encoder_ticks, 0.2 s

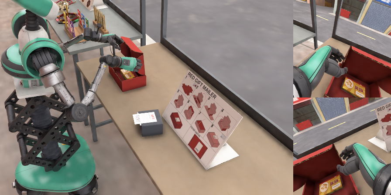R joints 20 30 -23 126 5 -66 96, 552 -116 183, 52 61 -60, 78 -63 4, 29, tips 15 25 124, 21 71 125, 4 69 125, -13 69 122, -27 71 109. L joints 21 29 -23 126 5 -66 95, 552 109 182, 51 -62 -59, -79 -62 -3, 30, tips 15 -25 125, 21 -70 126, 4 -69 125, -12 -69 122, -28 -71 109. Torso joints 242. Base. Camera -48 -1544 1111, 34 72 -61, 90 -43 0
2279,2393,1785,3486,2108,1293,3143,29,15,25,124,21,71,125,4,69,125,-13,69,122,-27,71,109,2282,2377,1782,3480,2109,1292,3132,30,15,-25,125,21,-70,126,4,-69,125,-12,-69,122,-28,-71,109,242,0,0,2048

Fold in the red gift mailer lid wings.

2212,2574,1887,3496,2406,1459,2998,33,15,22,124,21,70,125,4,71,125,-13,72,122,-27,74,109,2222,2552,1883,3489,2414,1447,2983,34,15,-22,125,21,-70,125,4,-72,125,-12,-72,122,-28,-74,109,243,0,0,2048
